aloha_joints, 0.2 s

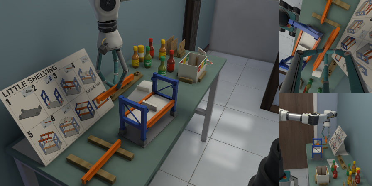R joints 88 17 -89 71 -94 90 -119, 587 11 179, -5 -3 -100, 99 -11 -4, 6, tips 0 -14 199, 6 5 198, -4 5 198. Torso joints 308. Base. Camera 126 614 636, 43 -72 -55, -86 -51 0
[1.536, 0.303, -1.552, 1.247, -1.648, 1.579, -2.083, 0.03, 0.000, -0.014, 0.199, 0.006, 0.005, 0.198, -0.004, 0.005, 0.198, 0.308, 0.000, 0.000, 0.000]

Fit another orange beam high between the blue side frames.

[1.568, 0.439, -1.539, 1.449, -1.613, 1.638, -2.012, 0.00, 0.000, -0.004, 0.196, -0.001, 0.000, 0.195, 0.003, -0.002, 0.194, 0.308, 0.000, 0.000, 0.000]
